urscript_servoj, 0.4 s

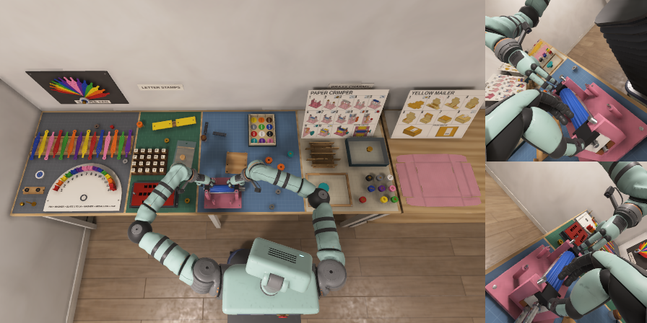R joints 88 21 -63 77 113 -73 -3, 485 126 146, -1 -1 -100, -3 100 -1, 29, tips 13 18 104, 21 60 105, 6 60 105. L joints 69 80 -61 95 148 -78 -43, 485 275 146, -1 -1 -100, -4 100 -1, 31, tips 12 -16 105, 20 -61 106, 5 -60 105. Torso joints 220. Base. Camera 111 99 1420, 37 0 -93, 0 -100 0
servoj([1.5287, 0.3748, -1.1036, 1.3460, 1.9700, -1.2748, -0.0572]) # right
rq_move(163) # right
set_thumb([0.013, 0.018, 0.104]) # right
set_index([0.021, 0.060, 0.105]) # right
set_middle([0.006, 0.060, 0.105]) # right
servoj([1.1997, 1.3938, -1.0599, 1.6651, 2.5770, -1.3692, -0.7487]) # left
rq_move(156) # left
set_thumb([0.012, -0.016, 0.105]) # left
set_index([0.020, -0.061, 0.106]) # left
set_middle([0.005, -0.060, 0.105]) # left
set_torso([0.220])
set_base([0.000, 0.000, 0.0000])

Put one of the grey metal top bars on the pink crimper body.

servoj([1.5000, 0.6249, -1.0970, 1.6174, 1.9222, -1.2492, 0.1552]) # right
rq_move(160) # right
set_index([0.020, 0.060, 0.105]) # right
servoj([1.1832, 1.5035, -1.0472, 1.7412, 2.5092, -1.2230, -0.6006]) # left
set_thumb([0.013, -0.017, 0.105]) # left
set_index([0.020, -0.062, 0.106]) # left
set_middle([0.005, -0.061, 0.105]) # left
set_base([0.000, 0.000, -0.0004])
